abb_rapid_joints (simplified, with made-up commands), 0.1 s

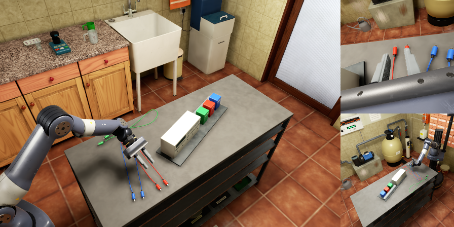R joints 16 60 66 -65 72 -57, 542 -340 957, -23 -83 -51, -96 28 -2, 30. Torso joints 535. Base. Camera -49 -695 1929, 67 29 -69, 41 -91 2
MoveAbsJ [16.4,60.3,66.1,-64.7,71.5,-56.9], v10, fine, tool0;
g_MoveTo 29.8;
Set_torso [534.5];
Set_base [0.0,0.0,0.0];

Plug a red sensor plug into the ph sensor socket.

MoveAbsJ [18.7,67.1,56.0,-61.2,73.8,-60.6], v500, fine, tool0;
Set_base [0.2,0.0,0.0];
